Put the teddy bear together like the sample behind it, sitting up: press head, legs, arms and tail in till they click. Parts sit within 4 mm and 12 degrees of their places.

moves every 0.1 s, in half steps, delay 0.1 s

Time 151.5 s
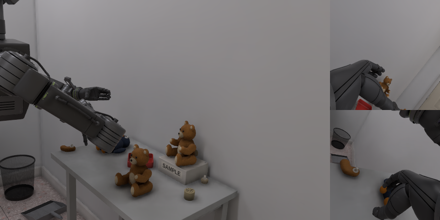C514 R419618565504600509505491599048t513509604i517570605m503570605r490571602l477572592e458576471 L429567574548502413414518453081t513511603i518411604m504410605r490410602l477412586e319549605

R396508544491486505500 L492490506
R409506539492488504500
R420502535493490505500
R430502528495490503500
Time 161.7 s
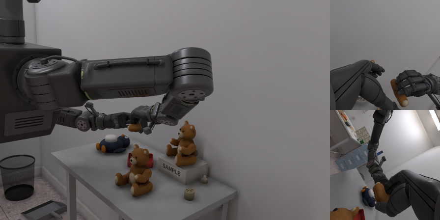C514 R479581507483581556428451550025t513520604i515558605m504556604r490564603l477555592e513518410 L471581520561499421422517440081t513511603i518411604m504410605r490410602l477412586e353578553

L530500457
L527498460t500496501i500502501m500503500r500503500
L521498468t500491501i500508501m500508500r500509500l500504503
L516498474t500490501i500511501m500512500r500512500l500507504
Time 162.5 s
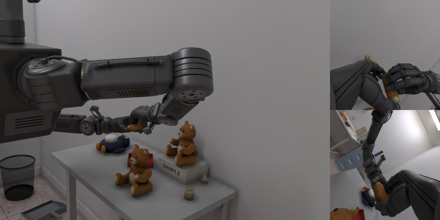C514 R479581507483581556428451550025t513520604i516558605m504556604r490564603l477555592e513518410 L478581511562497421423516439066t513501604i518421605m504423605r490423602l477420590e360588545

Lt501465496i499517501m500508499
L498498499t503454490i499525500m500512499
Rt502534486i500483495m500493498 Li499525499
Rt503537483i500481493m500492497 Lt504456488i499527498m501513498r500503500l500502501
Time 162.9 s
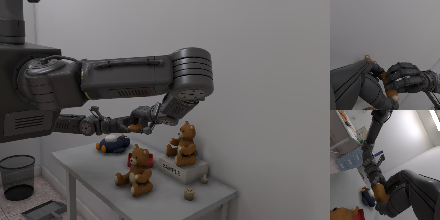C514 R479581507483581556428451550026t512519604i517558605m504556604r489564602l477555592e513518410 L477581511562497421423516439060t512495605i517420606m503425605r490425602l477423591e360588545

Rt502531488i500484495m500494498r500493498
Rt501511498i501495499m500498499r500497500 Lt504458489r500502500
R497498497t500499500i501501500m500501500r500500501l500501500 Lt503463492i500523500m501510499
Rt500498500i501502500m500501500r500501500l500502500 Lt503471495i500518500m501508499
Rt500499500i501502500m500502500r500502500l500503500 Lt502480499i499513501m500505500
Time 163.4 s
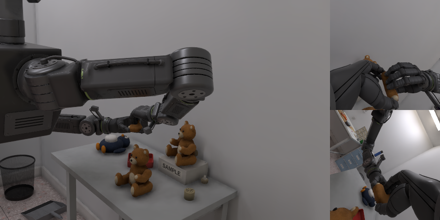C514 R479581507483581556428451550029t511517604i516559605m504557604r489565603l477556592e513518410 L478581511562497421423516439060t512495605i518420606m503425605r490427602l477425592e360588545

Rt500499500i500502500m500503500r500502499l500503500 Lt502487500i499509501m500503500
Rt501494499i501506500m500506500r500505500l500507500 Lt501491500i499507501m500502500
Rt501491500i501512500m500512501r500510500l501511500 Lt502484500i499510501m501503500
Rt501493500i501511500m499509501r500507500 Lt502472497i499517501m501507500
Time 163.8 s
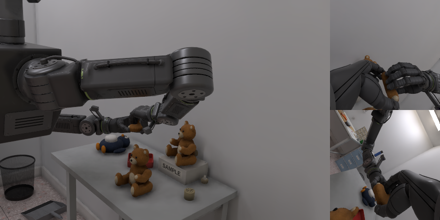C514 R479581507483581556428451550038t512513604i517564605m504562604r489570602l477562592e513518410 L478581511562497422423516439062t513497605i518420606m503425605r490427602l477425592e360588544

Rt500497501i501504500r500502500l500506500 Lt503463493i499523500m501510499
Ri500499500r500497500l499504500 Lt503461492i499524500m500511499
Rt500501500r500496500 Li499525499m500512498r500501500l500501500
R498498499r500496500l500501500 Lt502466493i499524499m500511498
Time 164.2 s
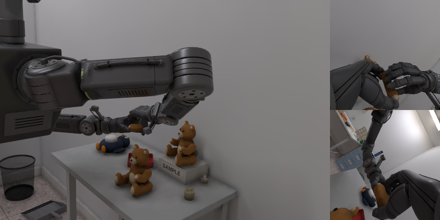C514 R479581507483581556428451550050t512508605i518571605m503570605r489573603l477571592e513518410 L478581511562497421423516439060t513495605i518419605m503425605r490427602l477425592e360588545

Ri500499500 Lt502470495i499520500m501509499
R497496497 Lt501473496i499518500m501508499
R498494496 Lt501478498i499516501m501506500
R499488492 Lt500483499i499513501m501505500
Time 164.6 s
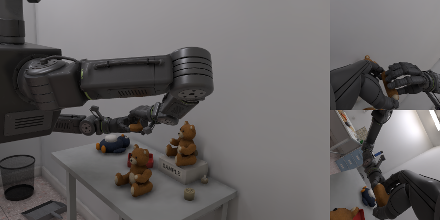C514 R479580507483581556428451550048t512509604i517570605m503570605r489570603l477572592e513518410 L478581511562497421423516439060t513495605i518419605m503425605r490428602l477429593e360588545

R500476487497502503500 L496498499t500485499i499512501
R498462483495506506500e493482476 L492496501502500504500t500485499i499513501m501505500
R496444483489512517500e491476467 L479494506507502511500t501477498i499517501m501507500
R489432485483520527500e490474466 L466490513515502520500m501507499
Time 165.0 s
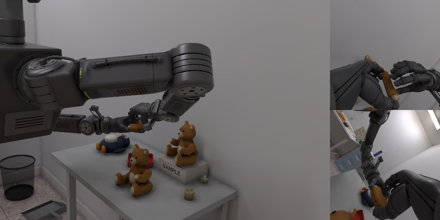C514 R479577505482582555430450552048t512509604i517570605m503570605r489570603l477572592e512516408 L477581511562498421423515439061t513496605i518419605m503425605r490428602l477429593e360588545

R482428493477530541500 L451492522524504530500t501478498
R477434502471540551500 L439498527534504541500t500479498i499516501m501506499
R478450508467546559500 L435514529540502549500t500480499i499515501
R482468509466552563500 L436530528545500552500t500481499m501505500
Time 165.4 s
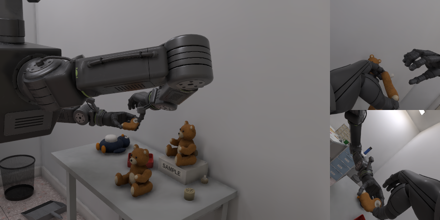C514 R477566504473584548452445568048t512509604i517570605m503570605r489570603l477572592e511511403 L470581514559519422419510442061t513496605i518420605m503426605r490428602l477429593e354581551

R489490507469554563500 L447550521546496554500i499514501
R496508502472554560500 L460568514546492551500t502476497i499517500m501506499
R503524497474550554500 L476586504547488547500t502473497i499518500m501507499
R507534495479546548500 L490598497545484542500i499519500m500508499l500499499e532536483
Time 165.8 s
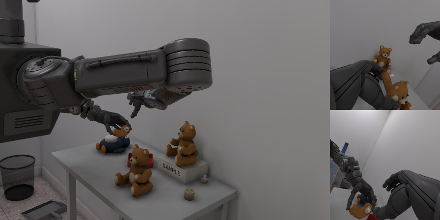C514 R475564505458580544493449586048t512509604i517570605m503570605r489570603l477572592e511513400 L462591518551553432419501441061t512496605i518420605m503426605r490428602l477428593e349572557

R508538494483540540500 L502606488544482538500t502475497i499516500m500507499
R510542490485536534500t500497500i500503500m500503500r500503500l500503500 L511608483540480533500t502478498i499515501m501506500
R512544489489532530500t500492500i500508500m500508500r500509500l500508498 L515598481534482528500t502481499i499514501m501505500
R513548487488530527500t500486500i500513500m500513500r500514500l500511496 L515580481528486520500t501483499i499512501m501504500
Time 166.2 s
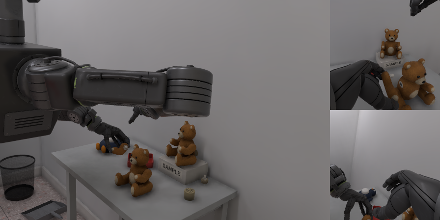C514 R476570505450574546523460589051t512508604i517571605m503571605r489572603l477574592e511525396 L462608517543576451425499433061t513496605i518419605m503425605r490428602l478430593e354579553

R515552489490530525500t500485499i500512500m500515500r500512499l500511495 L511554486520490514500t501485499i499513501
R516556487490532525500i500507500r500509499 L506532489
R517562486492532525500i500505499 Lt501484499
R520568482492534525500r500503500 L500506497
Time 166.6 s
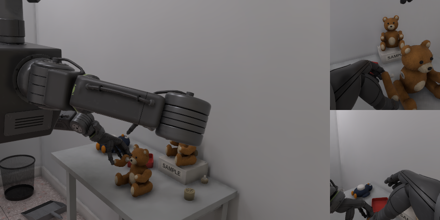C514 R478578503448569550542470585081t512492604i518585605m503587605r489586602l477586587e509538391 L464617516539584462429501429061t513496605i518420605m503425605r490428602l478430593e360586547

R521574481492534525500 Lt501485500
R522582477491536526500 Li499512501l499497499
R523588475491536526500 Lt501486500
R524594473491536526500 Lt501482499i499513501
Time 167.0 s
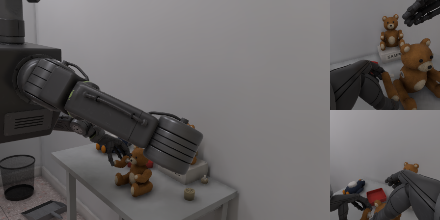C514 R482590501448564557561481577081t512491604i518588605m503588605r489588602l477586587e505549387 L464618515539584462429501429061t513497605i518420605m503426605r490428602l478430593e361587546

R524600473492536525500 Lt502477498i499515500m500505499
R522602474494536523500 Lt502476498i499516501
R515600481495532519500 Lt502477498m501506500r500501500
R506592492494526516500 Lt501480499i499514501m501505500
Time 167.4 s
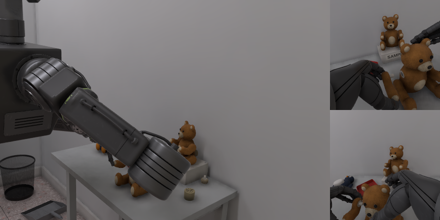C514 R486605497452559564577493564081t512491604i518588605m503588605r489588602l477586587e499560383 L464618515539584462429501429061t513496605i518420605m503426605r490428602l478430593e361587546

R492576509497518510500e469562516 Lt501482499
R484558523499512507500t500506501i500495501m500497500r500497500l500501500e477556528
R480542528t500512501i500490501m500492500r500491500l500497502
R481528526t500514500i500487500m500488500r500488500l500493504 Lt501482499
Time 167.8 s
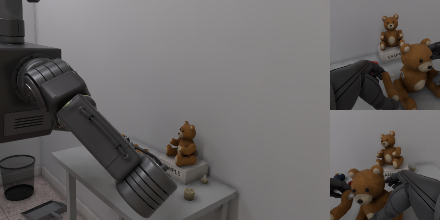C514 R486617499454557568583499556078t512494604i518584605m503586605r489586602l477587586e494570384 L464618515539584462429501429061t513496605i518420605m503426605r490429602l478430593e361587546

R485518519t500511500i500489500m500488500r500488500l500490504
Rt500511500i500490500m500488500r500488500l500490503
R493504505t500502500i500490500m500488500r500488500l500491502
Rt501511500i500496500m501500500r500496500
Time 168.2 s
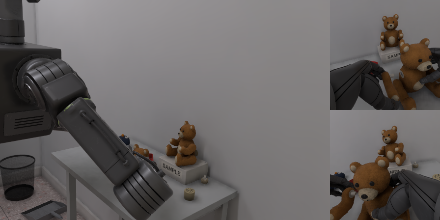C514 R484620501455557569583500555054t513506605i518572606m503572605r489571602l477575591e492575387 L464618515539584462429501429061t513496605i518420605m503426605r490429602l478429593e361587546

Rt501531495i500489499m500498499r500498500
Rt503547486i499482497m500495498r500498500
Rt503547483i499477496m500490498r500495499
Ri499474495m500487498l500498500
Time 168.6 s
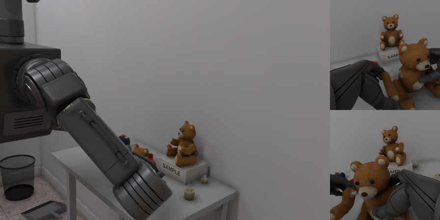C514 R484620502455557569583500555050t514510605i518573605m503573605r489572602l477571592e492575387 L464618515539584462429501429061t513496605i518420605m503426605r490429602l477429593e361587546

Ri500473495r501493499
Rt501543484
hold
hold
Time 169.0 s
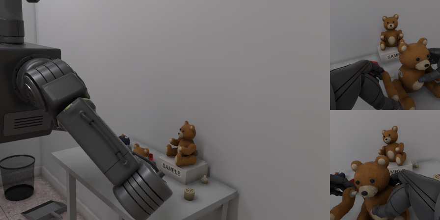C514 R484620502455557569583500555050t515510605i518573605m503573605r490571602l477569592e492575387 L464618515539584462429501429061t513496605i518420605m503426605r490429602l477428593e361587546

L503500497499500504500
L509502492498502509500
Rt500544483 L517506488498502512500
L521506487497502513500
L520504485
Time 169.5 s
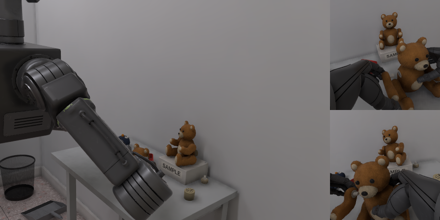C514 R484620502455557569583500555050t515510605i518573605m503573605r490571602l477569592e492575387 L465618514536585462429498430061t513496605i518420605m503426605r490429602l477428593e363587546

L516502487e530502499
L511500486
L510500488
L511498486
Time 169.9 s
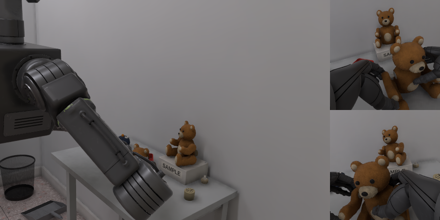C514 R484620502455557569583500555050t514510605i518572605m503573605r490571602l477569592e492575387 L468619512532586460429494430061t513496605i518420605m503426605r490429602l477428593e368588546

R499502502 L511498486
R496502505t499544483 L513498485
R492502506 L511500486
R490502510 L511498486
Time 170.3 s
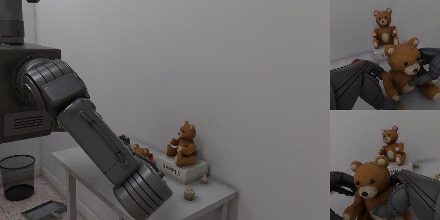C514 R484620502455557569583500555050t514510605i518572605m503573605r490572602l477569592e492575387 L470619510532586461429494430061t513496605i518420605m503426605r490429602l477428593e371589544

R487502513 L513498485
R486502514 L513498485
R486502514500498500500 L513498485t505482500i501513501m503505500
R485504511t506545483i500475496m501487498r501494500 L510498488t504481500i502511501m502505500
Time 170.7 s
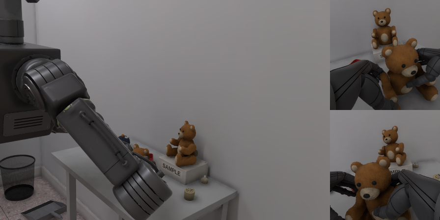C514 R483620502456558569584500554050t511510604i518573605m503573605r489572602l477569592e492576388 L471619509532587461430494429062t510497604i515420605m501426605r490429602l477428593e373590543

R488504508 L505498494t505477498i501511500m502507499
R493504502 L496498502t507469497i500512500m503510499
R497504500i499474496r500494500 L491498508t508467496i500513500
R500504497 L488498511t507471497i500512500
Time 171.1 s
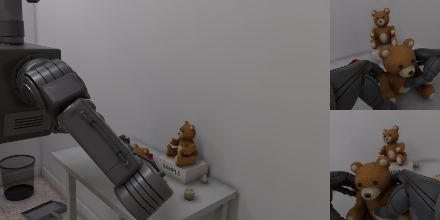C514 R483620502455558568583500555050t511511604i518573605m503574605r489574602l477569592e492575388 L471619508531587461429494430061t508497604i517423605m500424605r490429602l477428593e373590543

R501502496 L487498513t506476498i499510500m502508499
Lt504480499i498508500m502507499
R502502494 Lt503484499i497507500m501506499
Lt502487500i496506501m501505500
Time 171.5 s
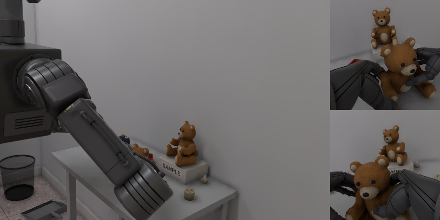C514 R483620502454557568583500556050t513511604i518573605m504574605r489574602l477569592e492576388 L470619510531586460428494431061t512496604i520422605m503424605r490429602l477428593e371589544

Lt502488500m501506499
Rt502543483 Lt502489500i496506500
Lt501484500i496509500m500507499
Rt500534490i499480498m500490499r500496500 Lt501485500i498508501m500506500l499498499
Rt500512499i500493500m500497500r500499500 L495496506t500495500i499502500m500502500l500499500
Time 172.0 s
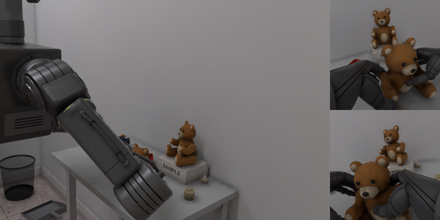C514 R483620502454557568583500556050t513511604i518573605m504574605r490573602l477569592e492576388 L470619510531586460428494431062t512497604i519422606m503424605r490429602l477428593e371589544

Rt500499500i500501500m500501500r500501500 Lt500501500i500499500m500499500r500499500
Rt500499500m500501500r500501500l500502500 Lt500502500i499498500m500498500r500498500
Rt499499500i499502500m500502500r500502500l500503500 Lt500502500i499498500m500497500r500497500l500498499
R500498497t499499500i500503500m500503500r500503500l500503500 Lt500502500i499498500m500497500r500497500l500497499
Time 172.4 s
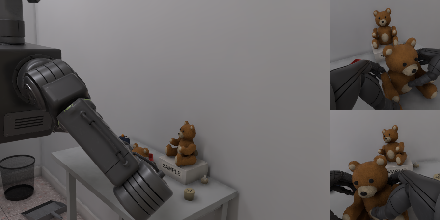C514 R484621502455557568583500556054t515508604i519575605m504575605r490574602l477570592e492575387 L470619510532586460428494430066t513500604i520419606m503422605r490428602l477427592e371589544

Rt499495499i500506500m500506500r500506500l500503500 L497498500t500506500i500495500m500494500r500493500l500493497
Rt498487499i500510500m500510500r500510500l500507499 Lt500508500i499493499m500492500r500489500l500491497
Rt499485499i499513498m499514498r500515499l500510497 Li499496499l499489495
Rt499488499i499510497m499512497r500511498l500510496 Li499500500m501497500r500493500
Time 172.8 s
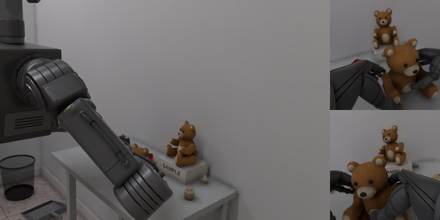C514 R484620502455557568583500555072t513499604i518584605m504584606r490583603l477577591e492575387 L470619511532586460429494430081t513507604i519413605m503415606r490418602l478422590e370589544

Ri500504499m500506499r500506499l500508496 Ll499494497
Rt500499500i500500501m500500501r500500501 Li499501500
Ri500497502m500497502r500497501
R498498499m500496501
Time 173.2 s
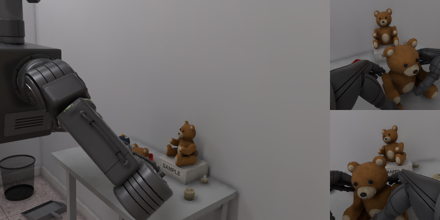C514 R484620502455557568583500555081t513491603i518590604m504592604r490591602l477585587e492575387 L469619510532586461429494430081t513508604i518414605m504413606r490413602l477416588e370589544

Ri500498501 L497498500
Rm500498500r500499500
R498498499
R500498497 L497498500
R501496496 L497494500
R505490488 L493486505
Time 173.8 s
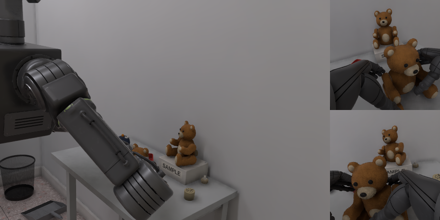C514 R484620501455557568583500555081t513491604i518587605m504588605r490588602l477585587e492575387 L469619511532586460429494430081t513508604i518414605m504413606r490413602l477416588e370589544

R511482480 L491474511
R521470471498502496500 L486456520501502496500
R532456464496502492500 L486440527503502490500e480472530
R543444463491504482500 L491428534508506478500e471468533
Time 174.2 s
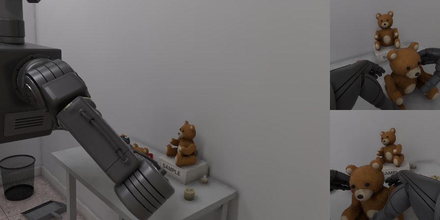C514 R486618499455558568583500555081t513491604i518587605m504588605r490588602l477586587e493572385 L468615512532586461429495430081t513508604i518414605m504413606r490413602l477416588e370588546

R552438468485504474500 L501424537512508466500e465468530
R559438481478506467500 L512424539517514454500
R565442494473506460500t500506501i500497500m500497500r500497500l500497501 L521426538520518447500t500495501i500505501m500502500r500502500l500503502
R570452506467504458500t500512501i500492500m500491500r500492500l500493503 L526430537523522444500t500489501i500510501m500508500r500508500l500508503
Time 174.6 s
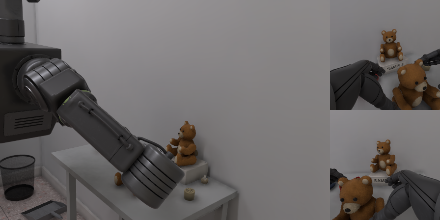C514 R494610494464567565584493553081t513491604i518587605m504588605r490588602l477586587e497562381 L469604518543582464426510433081t513508604i518414605m504413606r490413602l477416588e365583551

R575462513465502458500t500515501i500488500m500488500r500488500l500489504 L528432536526524443500t500487500i500513500m500511499r500511500l500510504
R576476518464498462500t500512500i500488500m500488500r500488500l500491502 L530434535527526445500t500490500i500510500m500511500r500511500l500508502
R577486522463496467500t500505500i500494500m500489500r500489500l499495500 L529438534529528449500t500494500i500503500m500507500l500505501
R578498531462494471500t500504500i500495500m500495500r500495500l499499499e533484564 L530438535531532450500t500489500i500506500m500505500r500507500l500504500
